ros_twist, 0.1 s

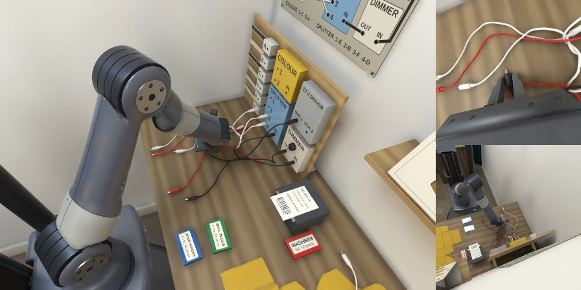R 444 311 16, 1 50 -87, 100 -2 0, 20. Base. Camera 267 -258 719, 24 61 -76, 94 -33 2

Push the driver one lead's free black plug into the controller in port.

twist: {linear: {x: -0.004, y: 0.002, z: 0.000}, angular: {x: 0.00, y: 0.00, z: 0.00}}
gripper: {position: 0.000}
cmd_vel: {linear: {x: 0.000, y: 0.000}, angular: {z: 0.00}}
